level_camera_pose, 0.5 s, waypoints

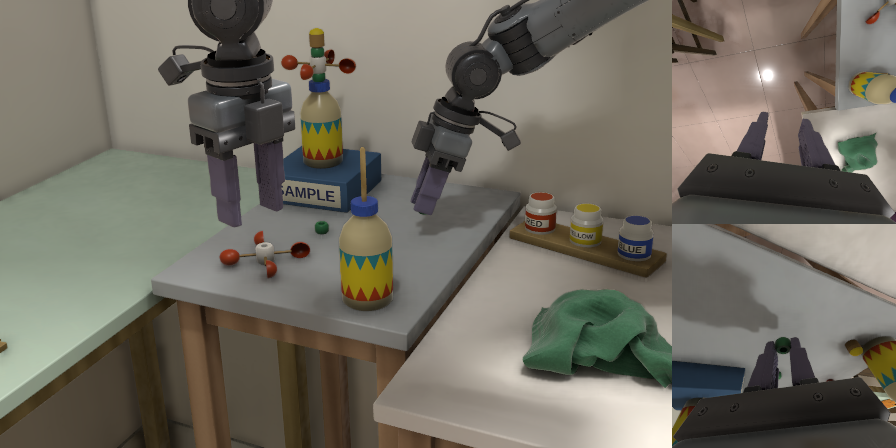R 109 513 1230, -34 94 -2, 6 0 -100, 21. L -104 348 843, 0 100 0, 73 0 68, 44. Base. Camera 571, -2 40 91, 100 4 0
R527628557466594498506500400021 L474587461500600500573500568044 B500500500

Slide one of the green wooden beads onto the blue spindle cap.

R520602544466594498505500400015
